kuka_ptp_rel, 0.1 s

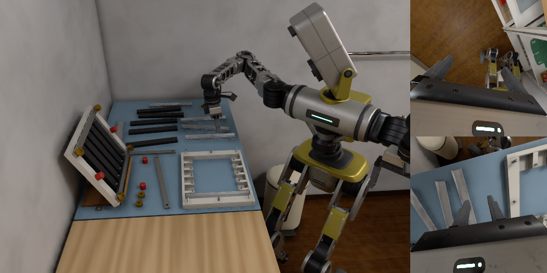R joints 80 125 -77 135 -74 95 -124, 160 -415 87, -12 13 -98, 70 72 1, 40. L joints 125 75 -91 124 117 -111 50, 300 300 222, 0 0 -100, -7 -100 0, 110. Torso joints 327. Base. Camera 1129 361 818, -64 -56 -53, -66 75 0

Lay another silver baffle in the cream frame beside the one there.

R: PTP_REL {A1 0.07, A2 2.07, A3 -0.52, A4 -0.96, A5 -0.26, A6 0.30, A7 -3.03}
